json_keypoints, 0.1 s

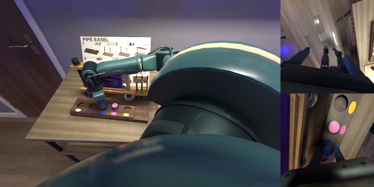R 456 -281 76, 0 1 -100, -85 53 0, 35. L 376 180 337, 0 0 -100, 0 -100 0, 110. Base. Head -56 48. Camera 73 -65 593, 37 -55 -74, -83 -56 0
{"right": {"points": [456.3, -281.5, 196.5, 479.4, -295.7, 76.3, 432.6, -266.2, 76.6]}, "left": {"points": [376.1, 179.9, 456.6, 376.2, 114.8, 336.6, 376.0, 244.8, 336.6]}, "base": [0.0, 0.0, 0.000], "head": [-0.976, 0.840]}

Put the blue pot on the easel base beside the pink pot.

{"right": {"points": [456.3, -281.5, 191.5, 464.5, -286.3, 71.4, 447.6, -275.6, 71.5]}, "left": {"points": [376.1, 179.9, 456.4, 376.2, 114.9, 336.4, 376.0, 244.8, 336.3]}, "base": [0.1, 0.0, 0.000]}
